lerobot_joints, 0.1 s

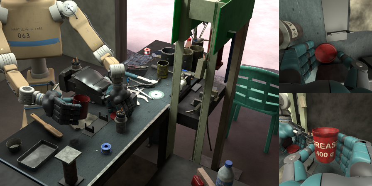R joints 58 -8 36 79 -45 0, 748 219 178, 40 90 -18, 91 -38 15, 69, tips 0 -49 180, 43 46 183, 14 46 183, -14 46 183, -43 46 183. L joints 39 33 66 -149 105 -144, 601 437 26, 0 0 -100, -79 -62 0, 77, tips 0 54 180, 43 -49 183, 14 -49 183, -14 -49 183, -43 -49 183. Torso joints 498. Camera 2074 192 1094, -82 21 -53, 23 97 2
{"right_j1.pos": 58.4, "right_j2.pos": -7.9, "right_j3.pos": 36.0, "right_j4.pos": 79.2, "right_j5.pos": -45.3, "right_j6.pos": -0.1, "right_grip.pos": 44, "right_thumb_x.pos": 0.0, "right_thumb_y.pos": -48.9, "right_thumb_z.pos": 179.7, "right_index_x.pos": 42.7, "right_index_y.pos": 46.1, "right_index_z.pos": 183.4, "right_middle_x.pos": 14.2, "right_middle_y.pos": 46.1, "right_middle_z.pos": 183.4, "right_ring_x.pos": -14.2, "right_ring_y.pos": 46.1, "right_ring_z.pos": 183.4, "right_little_x.pos": -42.7, "right_little_y.pos": 46.0, "right_little_z.pos": 183.4, "left_j1.pos": 39.0, "left_j2.pos": 33.5, "left_j3.pos": 65.7, "left_j4.pos": -149.1, "left_j5.pos": 105.1, "left_j6.pos": -143.6, "left_grip.pos": 49, "left_thumb_x.pos": 0.0, "left_thumb_y.pos": 53.7, "left_thumb_z.pos": 180.3, "left_index_x.pos": 42.7, "left_index_y.pos": -49.2, "left_index_z.pos": 183.5, "left_middle_x.pos": 14.2, "left_middle_y.pos": -49.2, "left_middle_z.pos": 183.5, "left_ring_x.pos": -14.2, "left_ring_y.pos": -49.2, "left_ring_z.pos": 183.5, "left_little_x.pos": -42.7, "left_little_y.pos": -49.1, "left_little_z.pos": 183.5, "t1.pos": 498.0}

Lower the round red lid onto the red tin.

{"right_j1.pos": 58.3, "right_j2.pos": -7.9, "right_j3.pos": 36.3, "right_j4.pos": 79.0, "right_j5.pos": -45.4, "right_j6.pos": 0.1, "right_grip.pos": 35, "right_thumb_x.pos": 0.0, "right_thumb_y.pos": -22.6, "right_thumb_z.pos": 174.0, "right_index_x.pos": 42.7, "right_index_y.pos": 32.3, "right_index_z.pos": 181.5, "right_middle_x.pos": 14.2, "right_middle_y.pos": 32.3, "right_middle_z.pos": 181.5, "right_ring_x.pos": -14.2, "right_ring_y.pos": 32.3, "right_ring_z.pos": 181.5, "right_little_x.pos": -42.7, "right_little_y.pos": 33.3, "right_little_z.pos": 181.5, "left_j1.pos": 38.0, "left_j2.pos": 33.4, "left_j3.pos": 67.0, "left_j4.pos": -149.2, "left_j5.pos": 104.7, "left_j6.pos": -143.3, "left_grip.pos": 40, "left_thumb_x.pos": 0.0, "left_thumb_y.pos": 49.6, "left_thumb_z.pos": 180.4, "left_index_x.pos": 42.7, "left_index_y.pos": -47.1, "left_index_z.pos": 183.5, "left_middle_x.pos": 14.2, "left_middle_y.pos": -47.1, "left_middle_z.pos": 183.5, "left_ring_x.pos": -14.2, "left_ring_y.pos": -47.1, "left_ring_z.pos": 183.5, "left_little_x.pos": -42.7, "left_little_y.pos": -47.1, "left_little_z.pos": 183.5, "t1.pos": 497.9}
